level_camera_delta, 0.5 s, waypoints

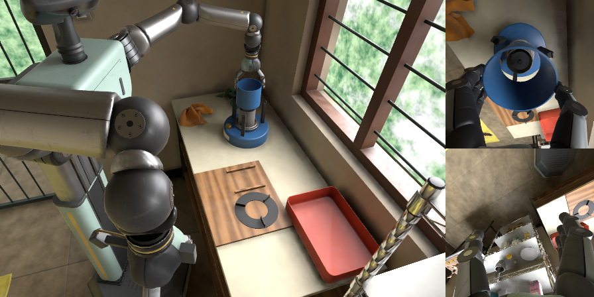R -92 504 210, 0 100 0, 12 0 99, 126, tips 0 -75 145, 23 74 147, 0 74 147, -23 74 147. L 137 771 1295, 0 100 -1, 100 0 -10, 118, tips 0 68 145, 23 -64 147, 0 -67 147, -23 -63 147. Base. Camera 1089, 0 68 73, 100 -1 0

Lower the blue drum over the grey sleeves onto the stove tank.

R500500500500500500500 L501564500500500500485t500476503i500512502m500516503r500513502 B500500500
